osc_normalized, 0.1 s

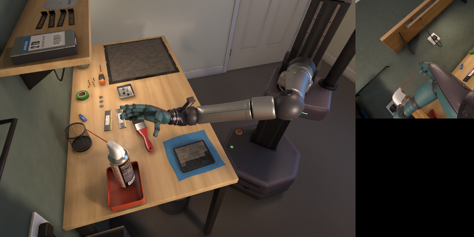R 683 -443 956, 99 -5 13, -9 -95 31, 96, tips 31 -25 117, 24 128 112, 4 112 124, -13 111 121, -29 107 101. Camera 1052 -80 1520, -60 -33 -73, -49 87 0

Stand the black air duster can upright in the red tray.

done
